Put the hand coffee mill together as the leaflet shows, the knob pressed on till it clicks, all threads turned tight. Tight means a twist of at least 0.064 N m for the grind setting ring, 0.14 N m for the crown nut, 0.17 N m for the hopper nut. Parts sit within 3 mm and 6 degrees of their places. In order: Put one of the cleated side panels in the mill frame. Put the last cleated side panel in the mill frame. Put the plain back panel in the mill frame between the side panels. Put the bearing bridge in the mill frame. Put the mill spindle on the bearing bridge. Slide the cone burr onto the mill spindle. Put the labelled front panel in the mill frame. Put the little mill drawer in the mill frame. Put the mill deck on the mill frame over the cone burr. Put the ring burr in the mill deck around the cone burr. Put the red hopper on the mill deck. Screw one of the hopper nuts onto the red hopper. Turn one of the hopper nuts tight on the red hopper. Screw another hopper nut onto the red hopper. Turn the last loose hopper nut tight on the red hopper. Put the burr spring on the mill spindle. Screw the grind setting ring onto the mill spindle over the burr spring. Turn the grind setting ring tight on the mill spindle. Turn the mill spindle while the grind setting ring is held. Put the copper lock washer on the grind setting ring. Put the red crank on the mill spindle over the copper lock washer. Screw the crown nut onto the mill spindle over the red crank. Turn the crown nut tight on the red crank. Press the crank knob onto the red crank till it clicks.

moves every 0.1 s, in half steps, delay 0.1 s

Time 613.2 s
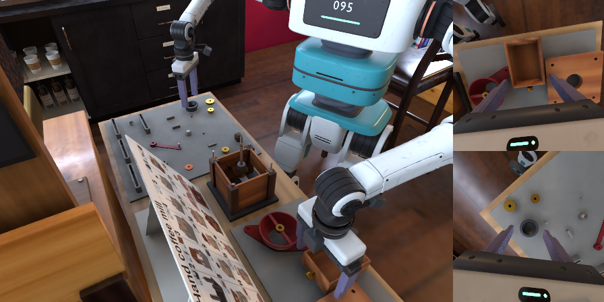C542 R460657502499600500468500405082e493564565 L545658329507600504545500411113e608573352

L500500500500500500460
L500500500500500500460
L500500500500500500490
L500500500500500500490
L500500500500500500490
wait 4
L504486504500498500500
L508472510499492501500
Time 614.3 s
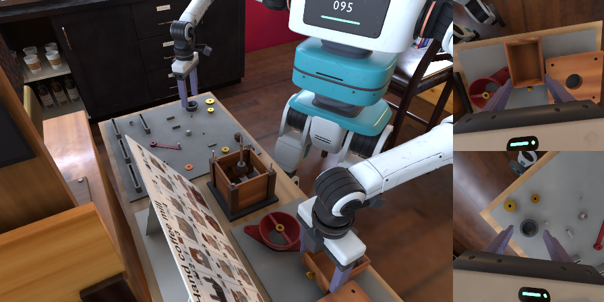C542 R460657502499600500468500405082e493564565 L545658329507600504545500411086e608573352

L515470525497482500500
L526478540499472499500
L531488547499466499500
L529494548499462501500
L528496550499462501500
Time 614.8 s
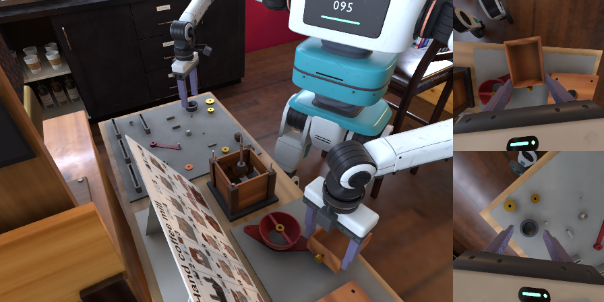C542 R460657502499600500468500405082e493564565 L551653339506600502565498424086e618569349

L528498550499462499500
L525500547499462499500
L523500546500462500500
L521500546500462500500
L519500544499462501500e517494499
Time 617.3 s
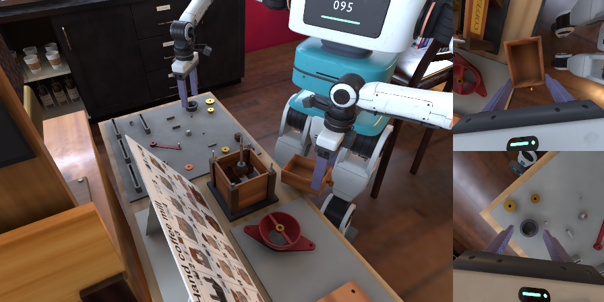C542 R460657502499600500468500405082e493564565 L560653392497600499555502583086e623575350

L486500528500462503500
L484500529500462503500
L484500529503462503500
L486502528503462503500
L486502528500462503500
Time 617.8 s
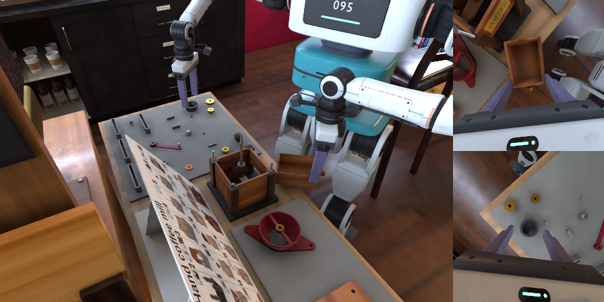C542 R460657503499600500468500405082e493564565 L556653400496600499521502598086e616580352

L486502528500462503500
L484500529502462504500
L484502529502462504500
L486504528503462503500
L484504526502464504500
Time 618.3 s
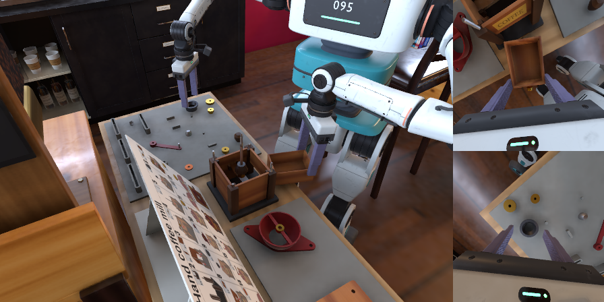C542 R460657502499600500468500405082e493564565 L552654408494600497484502599086e609585355

L487506526500466503500
L488506525500468503500
L492506517501476501500
L495504509501486501500
L496502504
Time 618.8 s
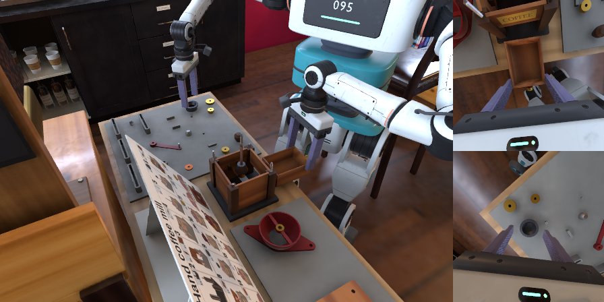C542 R460657503499600500468500405082e493564565 L549655414493600496457500590086e603590359

hold
hold
hold
L490502496
L481506491500498503500
L478506491
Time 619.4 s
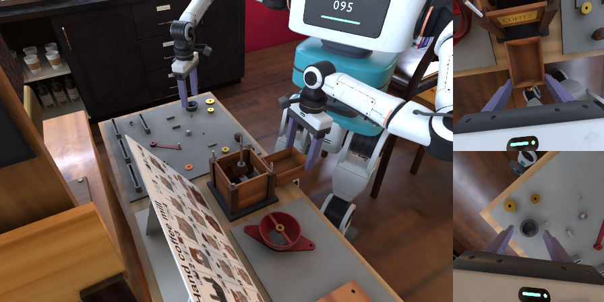C542 R460657502499600500468500405082e493564565 L548656414493600497456500590086e602591360

L480506490
L481504491
L483502492
L485500492
L487500494
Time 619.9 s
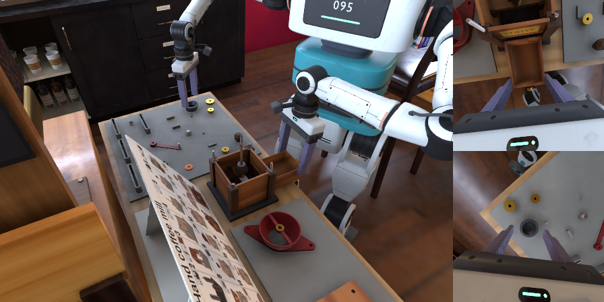C542 R460657502499600500468500405082e493564565 L542657412492600497455499589086e601591360

L493498496
hold
hold
L500500500
L496500499
L485500492e490490502
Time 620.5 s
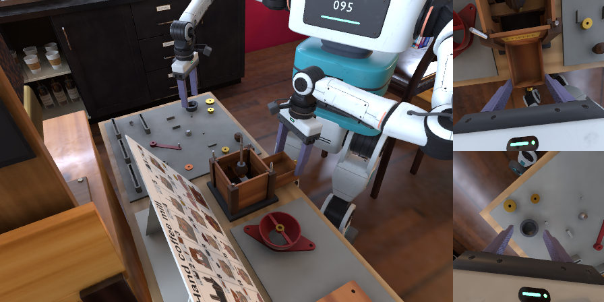C542 R460657502499600500468500405082e493564565 L541657410491600497455499589086e600591361

Re503504503 L471500484
L457500479
L449500476
L454500477
L467500483
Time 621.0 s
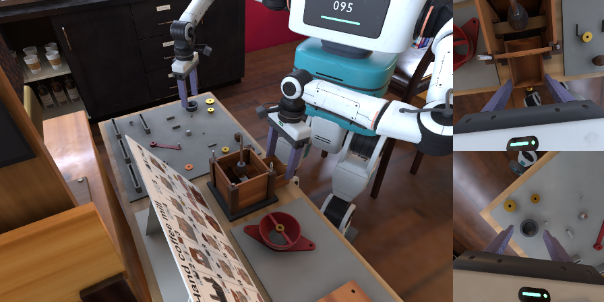C542 R460657503499600500468500405082e493565565 L532657406492600497455499589086e596589362

L483500492
L494500497
hold
hold
L500500500500500500511
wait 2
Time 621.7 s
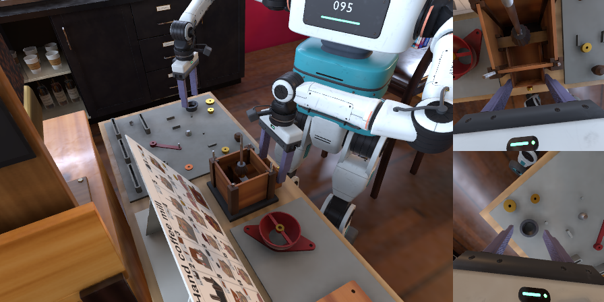C542 R460657502499600500468500405082e493565565 L527657404492600496455499589086e594588363

hold
hold
hold
L504500501499500501500
L510500504496500504500
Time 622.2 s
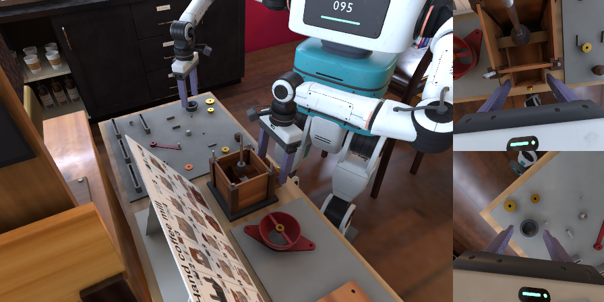C542 R460657502499600500468500405082e493565565 L527657404491600496455499589097e594588363

L517500508495500509500
L525498512494500513500
L525498514494500513500
L520498510496500510500
L512498505
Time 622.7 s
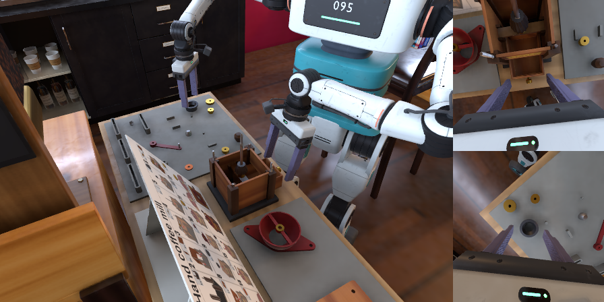C542 R460657502499600500468500405082e493565565 L533657407482598491455500589097e599589361

L503500503499500501500
hold
L501500501
L500500500500500500460
L500500500500500500460
L500500500500500500460
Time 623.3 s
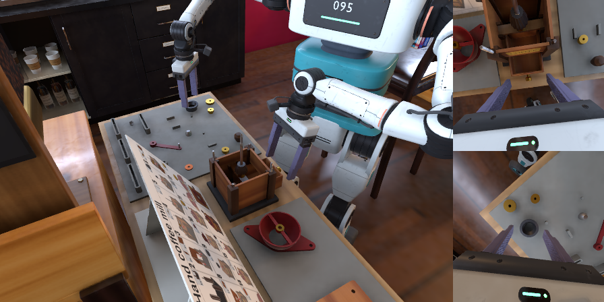C542 R460657502499600500468500405082e493565565 L534657407480597490455500589097e600590360

hold
L500500500500500500460
L500500500500500500478
hold
hold
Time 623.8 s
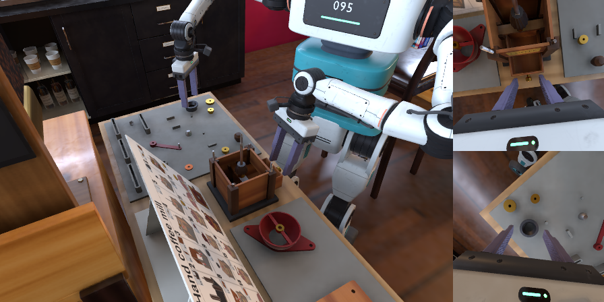C542 R460657502499600500468500405082e493565565 L534657407480597490455500589057e600590360

hold
hold
L494500497
L484500491
L474500487
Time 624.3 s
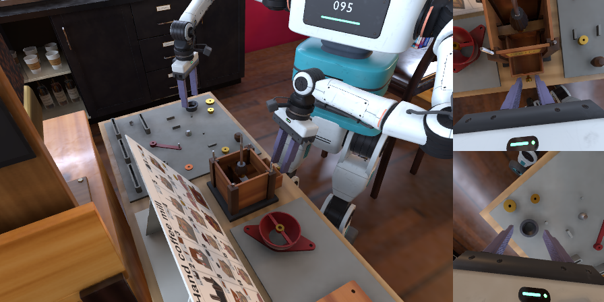C542 R460657502499600500468500405082e493565565 L533657407480597490455500589036e600590360

L467500483
L465500482
L465500482
L470500486
L480500490
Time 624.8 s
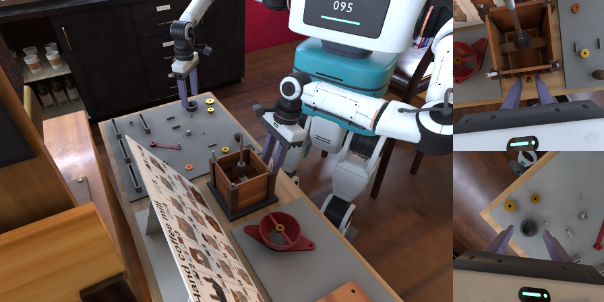C542 R460657502499600500468500405082e493565565 L524657402480598490455500589036e596588362

L490500493
hold
hold
L513492506500500500500
L527484511
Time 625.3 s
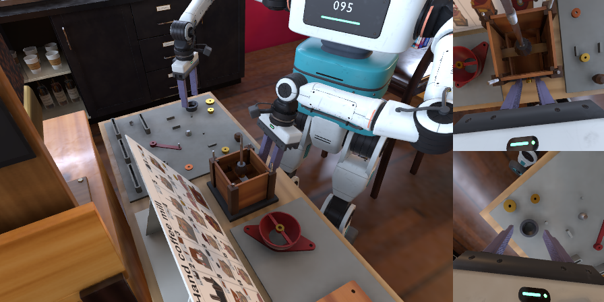C542 R460657502499600500468500405082e493565565 L522657401480598490455500589036e595588362

L537470507
L539456495499500501528
L530440467499500504500
L518428441497500506500
L514422429496500507500e552446466
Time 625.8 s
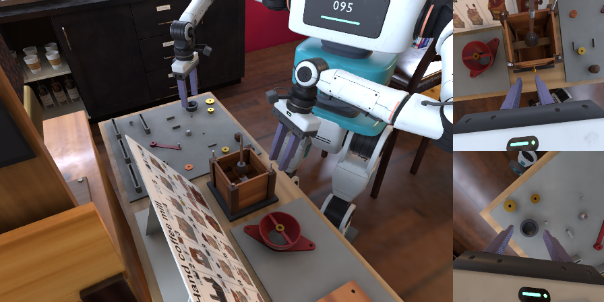C542 R460657503499600500468500405082e493565565 L531644398477597489455499589036e602584357

L513424426496500507500e555450472
L516444417496500507500
L517472407495500509500
L517502402493500510500
L516524399493500510500
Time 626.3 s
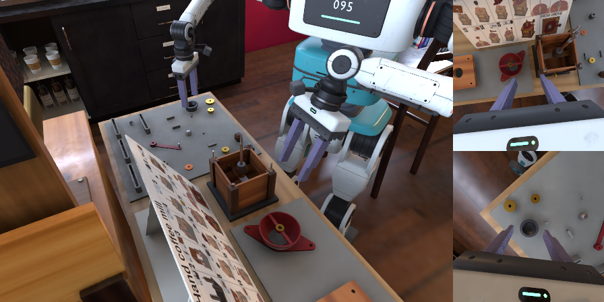C542 R460657503499600500468500405082e493564565 L535630374469594485456499590064e620574350

L518534397493500510500
L519534396495498512500
L519532399495498512500
L519532399493500510500
L518532397493500510500
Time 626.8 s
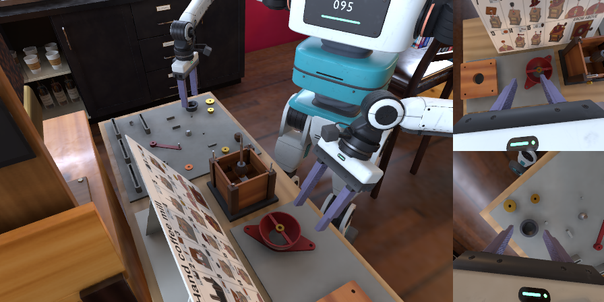C542 R460657502499600500468500405082e493564565 L540639346460590481455499589064e640577350

L518532397495500512500
L519532399494500513500e531502507
L518532400492500512500
L517530407493500510500
L516528420495498509500
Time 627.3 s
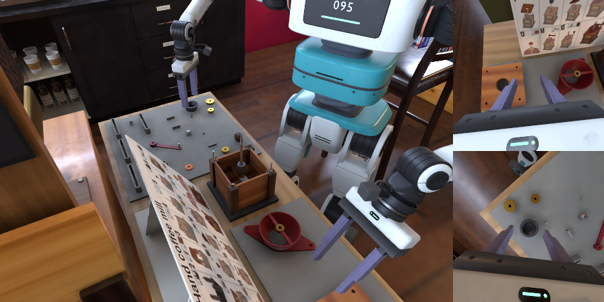C542 R460657502499600500468500405082e493565565 L545648318451584476456500590064e650578352

L510528447
L505526477497500503500
L500516494499500501500
hold
hold
